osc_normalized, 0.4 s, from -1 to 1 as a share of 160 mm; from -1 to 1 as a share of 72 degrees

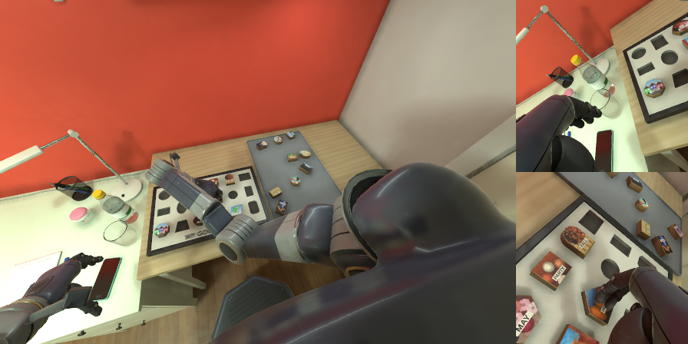R 507 -37 49, 4 12 -99, -25 -96 -13, 53, tips 15 12 124, 23 80 125, 6 80 125, -10 41 65, -22 39 58. L 329 273 187, 0 -1 -100, -100 0 0, 96, tips 15 12 123, 21 -106 124, 4 -106 125, -13 -107 122, -28 -104 102. Base. Head -31 52. Camera 96 -36 674, 53 -31 -79, -51 -86 0

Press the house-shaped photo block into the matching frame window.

[-0.005, 0.005, -0.050, 0.000, 0.000, 0.000, -0.13, 0.000, 0.000, 0.000, 0.000, 0.000, 0.000, 0.005, 0.006, -0.001, 0.000, -0.006, -0.001, 0.006, -0.004, 0.011, -0.005, 0.000, 0.002, 0.000, 0.000, 0.000, -1.00, 0.000, 0.000, 0.000, 0.000, 0.000, 0.000, 0.000, 0.000, 0.000, 0.000, 0.000, 0.000, 0.000, 0.000, 0.000, 0.000, 0.000, 0.000, 0.000, 0.000]
